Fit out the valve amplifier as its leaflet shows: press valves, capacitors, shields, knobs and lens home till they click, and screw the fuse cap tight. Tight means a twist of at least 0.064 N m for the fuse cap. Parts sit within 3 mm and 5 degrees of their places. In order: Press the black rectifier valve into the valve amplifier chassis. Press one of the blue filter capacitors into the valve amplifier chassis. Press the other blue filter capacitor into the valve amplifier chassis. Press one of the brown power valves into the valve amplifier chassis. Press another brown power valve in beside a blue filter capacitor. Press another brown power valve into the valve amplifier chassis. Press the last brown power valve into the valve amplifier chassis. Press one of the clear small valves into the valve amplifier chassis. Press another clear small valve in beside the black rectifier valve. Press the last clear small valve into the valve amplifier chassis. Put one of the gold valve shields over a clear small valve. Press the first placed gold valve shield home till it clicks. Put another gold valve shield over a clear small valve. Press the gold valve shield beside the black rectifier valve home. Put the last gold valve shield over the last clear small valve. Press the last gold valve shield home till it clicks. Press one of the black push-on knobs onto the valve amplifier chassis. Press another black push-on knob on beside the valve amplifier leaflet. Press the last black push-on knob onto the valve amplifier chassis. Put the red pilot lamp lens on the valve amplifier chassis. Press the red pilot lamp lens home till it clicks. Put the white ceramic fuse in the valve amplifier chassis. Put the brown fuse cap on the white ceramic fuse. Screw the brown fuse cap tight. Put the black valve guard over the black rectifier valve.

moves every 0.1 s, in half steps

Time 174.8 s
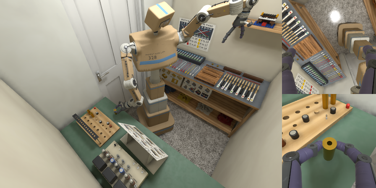C548 R416778458414550500501501600019t500483644i500518646e466693465 L658621489500600500405500470126t500575646i500426647e612589525

hold
hold
R500506503503500500500
R500516503
R500522503500500500500
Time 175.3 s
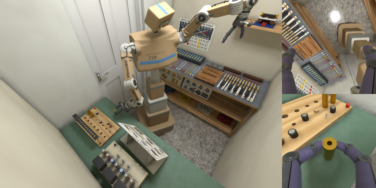C548 R416780458413550501501500600019t500483644i500518646e466695467 L658621489500600500405500470126t500575646i500426647e612589525

R500524503
R501520501
R500516503
R499512501
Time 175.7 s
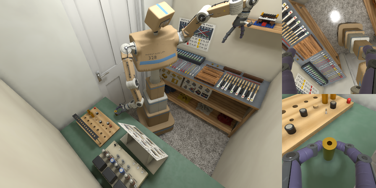C548 R417785458413550501501500600019t500483645i500518646e469700473 L658621489500600500405500470126t500575646i500426647e612589525

R499508501
hold
hold
hold
